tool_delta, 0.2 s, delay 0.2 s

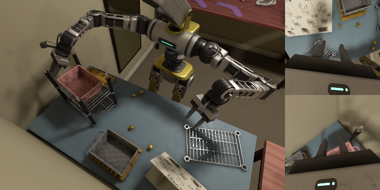R -490 617 575, -58 71 -40, -56 0 83, 33. L 206 656 305, -37 91 -20, -46 1 89, 44. Base. Camera 986, -2 82 57, 100 2 0

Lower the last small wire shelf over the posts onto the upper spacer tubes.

R500499500 L499499500 B510501626
